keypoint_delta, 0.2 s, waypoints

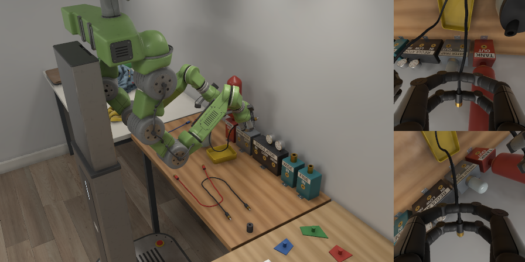R 189 837 1484, 37 77 52, -3 -55 83, 0, tips 19 -5 127, 18 5 128, -18 12 129, -18 -11 128. L 97 837 1616, 63 76 13, -37 16 91, 0, tips 18 7 129, 18 -6 130, -18 -11 129, -18 11 128. Base. Camera 1061, -2 51 86, 100 5 0

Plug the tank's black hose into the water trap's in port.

R493514495503499501499501501t500518487i500471475m500470476r500529476 L492514501501499502501499502t500479483i500532470m500531476r500470475 B500500500
